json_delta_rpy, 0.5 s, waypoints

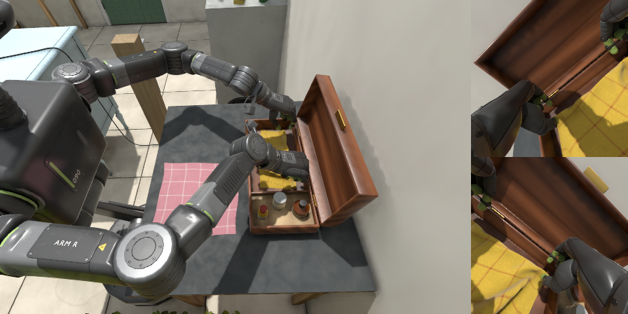R 676 13 59, 21 3 -98, 97 10 21, 15, tips 14 26 124, 15 68 125, 6 44 74, -10 40 66, -22 39 60. L 674 211 61, 20 -3 -98, -97 11 -20, 14, tips 15 -26 124, 15 -68 126, 6 -44 75, -10 -40 66, -21 -39 60. Base. Camera 518 -359 670, -2 59 -81, 100 -1 -4

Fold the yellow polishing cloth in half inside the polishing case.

{"right": {"position": {"x": -57.6, "y": -34.3, "z": 68.3}, "rotation": {"roll": -0.9, "pitch": 7.8, "yaw": -0.1}, "thumb": {"thumb_x": -0.5, "thumb_y": -0.3, "thumb_z": 0.2}, "index": {"index_x": -0.8, "index_y": 0.4, "index_z": 0.0}, "middle": {"middle_x": 0.0, "middle_y": -0.1, "middle_z": 0.8}, "ring": {"ring_x": -0.4, "ring_y": 0.1, "ring_z": 0.4}, "little": {"little_x": 0.3, "little_y": 0.1, "little_z": 0.1}}, "left": {"position": {"x": -33.1, "y": -7.4, "z": 26.8}, "rotation": {"roll": 1.9, "pitch": 5.7, "yaw": -19.2}, "thumb": {"thumb_x": 0.1, "thumb_y": 0.6, "thumb_z": 0.1}, "index": {"index_x": -0.2, "index_y": -0.3, "index_z": 0.0}, "middle": {"middle_x": -0.1, "middle_y": 0.1, "middle_z": 0.0}, "ring": {"ring_x": 0.1, "ring_y": -0.2, "ring_z": -0.7}, "little": {"little_x": -0.1, "little_y": -0.1, "little_z": -0.5}}, "base": {"forward": 0.4, "left": 0.7, "turn_left": 0.0}}
